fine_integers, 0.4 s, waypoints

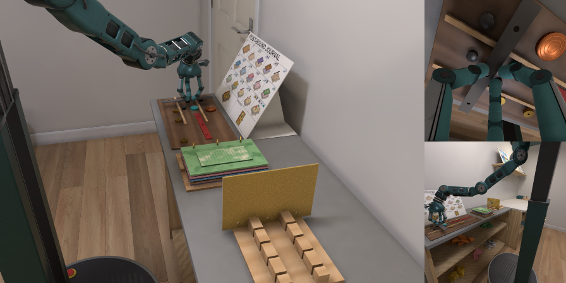R 468 425 48, 0 0 -100, -1 -100 0, 15, tips 0 -19 151, 12 7 150, -12 7 150. Base. Camera 212 -948 630, 21 84 -49, 97 -25 0
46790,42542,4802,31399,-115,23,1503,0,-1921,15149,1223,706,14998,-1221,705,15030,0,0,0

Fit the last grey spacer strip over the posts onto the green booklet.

46827,42613,15250,31390,-118,19,6,0,-1481,14973,1041,648,14919,-976,552,14885,0,1,-2
